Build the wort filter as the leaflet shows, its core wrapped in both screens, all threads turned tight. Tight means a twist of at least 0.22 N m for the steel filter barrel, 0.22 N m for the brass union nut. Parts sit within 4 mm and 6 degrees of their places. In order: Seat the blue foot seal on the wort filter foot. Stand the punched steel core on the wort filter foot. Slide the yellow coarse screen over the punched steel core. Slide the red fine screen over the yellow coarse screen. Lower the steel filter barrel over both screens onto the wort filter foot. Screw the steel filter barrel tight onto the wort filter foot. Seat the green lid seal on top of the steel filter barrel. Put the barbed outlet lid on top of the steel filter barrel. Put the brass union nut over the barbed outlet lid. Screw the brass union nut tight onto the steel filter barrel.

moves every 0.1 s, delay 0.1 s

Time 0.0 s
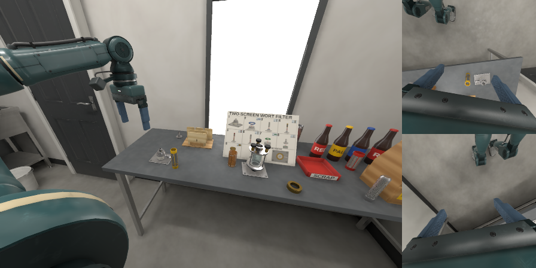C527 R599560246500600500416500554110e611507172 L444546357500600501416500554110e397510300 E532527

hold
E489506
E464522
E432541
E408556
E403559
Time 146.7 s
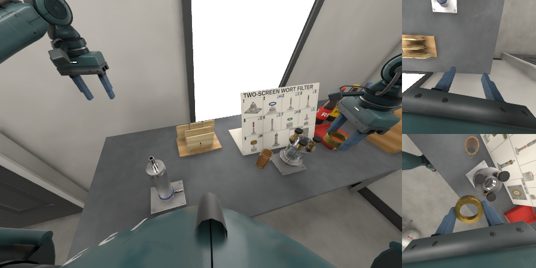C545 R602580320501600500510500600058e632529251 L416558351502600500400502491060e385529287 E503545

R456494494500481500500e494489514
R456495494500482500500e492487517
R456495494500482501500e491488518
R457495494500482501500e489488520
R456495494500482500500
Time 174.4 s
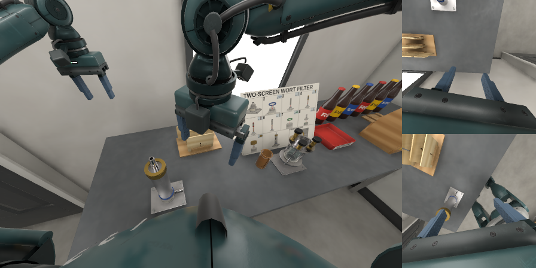C545 R504561296500600500583500444110e576488285 L416558352501600501400501491060e385529288 E503545

done
